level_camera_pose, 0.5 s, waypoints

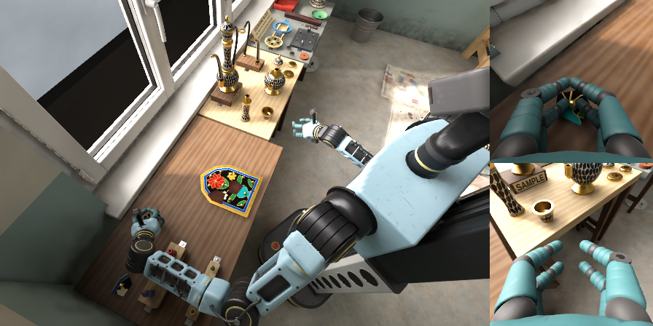R 287 801 656, -34 62 71, 90 1 43, 23, tips 19 -20 131, 19 20 131, -19 20 131, -19 -20 131. L -298 834 249, -24 66 72, 95 0 32, 0, tips 19 4 131, 19 -8 131, -19 -10 131, -19 14 131. Base. Camera 869, 5 87 49, 100 -6 0
R572700414466562571590501543023t500500500i500500500m500500500r500500500 L425709312476566572595500532000t500500500i500500500m500500500r500500500 B500500500

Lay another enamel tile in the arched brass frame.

R572700414465562571590502543023i500499500 L425703312476566572595500532000t500497499i500504499m500507497r500494498
